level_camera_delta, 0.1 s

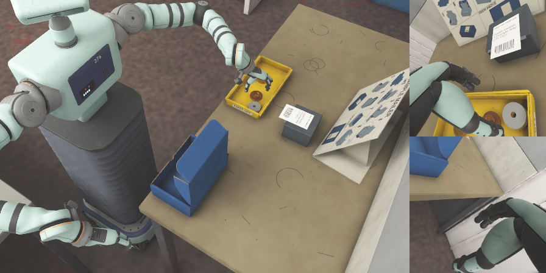R -253 1021 325, 7 100 -1, 100 -7 -5, 62, tips 13 2 105, 18 76 106, 4 77 105. L 204 1030 926, 0 100 0, -99 0 -14, 68, tips 12 1 104, 18 -80 105, 3 -80 105. Base. Camera 2063, 0 83 56, 100 0 0

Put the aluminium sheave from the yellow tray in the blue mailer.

R500500501500500500501t500500500i500500500m500500500 L508513512501498500501t500500500i500500500m500500500 B500500500
